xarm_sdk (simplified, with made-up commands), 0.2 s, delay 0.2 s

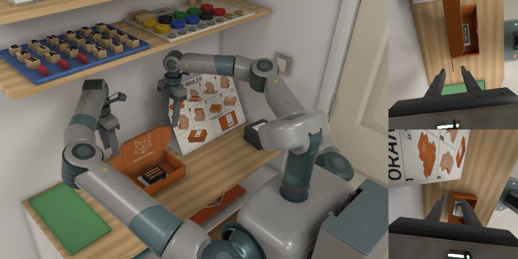R 746 -195 192, 0 10 -99, -100 1 1, 50. L 749 88 193, 0 -11 -99, -100 1 0, 50. Base. Camera -249 641 1055, 59 -57 -57, -69 -72 2
right.set_servo_cartesian([746.5, -195.2, 192.4, 179.7, 6.0, -90.5])
right.set_gripper_position(329)
left.set_servo_cartesian([748.7, 88.1, 193.4, 179.8, -6.1, -90.3])
left.set_gripper_position(330)
base.move(0.0, 0.0, 0.0)

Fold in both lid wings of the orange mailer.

right.set_servo_cartesian([745.6, -194.0, 178.9, 179.9, 6.0, -90.8])
left.set_servo_cartesian([748.9, 86.7, 179.7, 180.0, -6.1, -90.6])
